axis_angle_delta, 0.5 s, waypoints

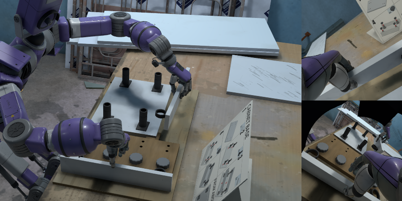R 525 -317 891, 0 1 -100, 0 100 1, 43, tips 15 17 124, 24 75 125, 6 76 125, -10 40 66. L 670 132 903, -5 0 -100, -100 0 5, 11, tips 14 -32 125, 24 -58 126, 6 -59 125, -10 -43 56. Base. Camera 853 -1510 1941, -15 82 -55, 98 21 5

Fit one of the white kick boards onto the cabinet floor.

right position: 0.0 0.0 0.0; gripper: 4.3; thumb: 0.0 0.0 0.0; middle: 0.1 0.0 0.0; ring: 0.0 0.0 -0.1
left position: -7.4 1.6 1.8; rotation: -0.01 1.00 0.05 6.7; gripper: 0.0; thumb: 0.4 -2.3 -0.8; index: -0.3 1.4 -0.6; middle: 0.0 1.0 -0.5; ring: 0.0 0.0 0.0
base: 0.0 0.0 0.0
